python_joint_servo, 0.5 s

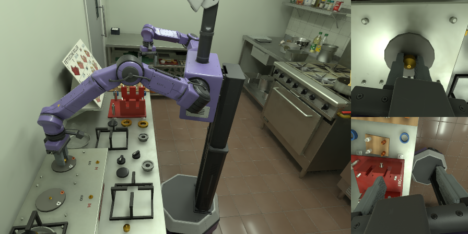R joints 155 84 43 124 60 125 -126, 386 -350 247, 0 0 -100, -87 -50 0, 94. L joints 122 15 -12 68 20 -62 -2, 586 426 85, -1 1 -100, 4 -100 -1, 23. Torso joints 795. Base. Camera 122 1042 771, 2 -84 -55, -99 -9 9
right.servo_j([2.698, 1.468, 0.742, 2.161, 1.048, 2.189, -2.191])
right.gripper.move(0.094)
left.servo_j([2.129, 0.254, -0.214, 1.194, 0.345, -1.078, -0.027])
left.gripper.move(0.023)
torso.move(0.795)
base.move(0.000, 0.000, 0.000)

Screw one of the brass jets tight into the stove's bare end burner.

right.servo_j([2.698, 1.468, 0.741, 2.161, 1.047, 2.189, -2.191])
left.servo_j([2.147, 0.425, 0.011, 1.190, -0.003, -1.106, -1.055])
left.gripper.move(0.000)
